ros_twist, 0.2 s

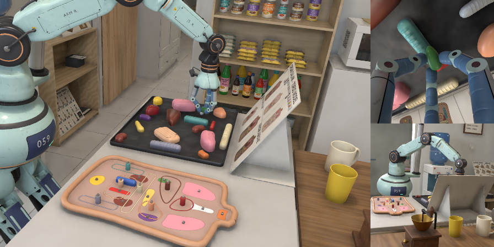R 503 351 64, -1 0 -100, 92 38 -1, 18, tips 0 -16 146, 17 9 147, -14 7 147. Base. Camera 685 -869 582, -18 88 -43, 97 24 8

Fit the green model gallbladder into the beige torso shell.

twist: {linear: {x: -0.015, y: -0.206, z: 0.017}, angular: {x: 0.01, y: -0.02, z: -1.47}}
gripper: {position: 0.004}
thumb: {thumb_x: 0.000, thumb_y: 0.000, thumb_z: 0.000}
index: {index_x: 0.000, index_y: 0.000, index_z: 0.000}
middle: {middle_x: 0.000, middle_y: 0.000, middle_z: 0.000}
cmd_vel: {linear: {x: 0.000, y: 0.000}, angular: {z: 0.00}}
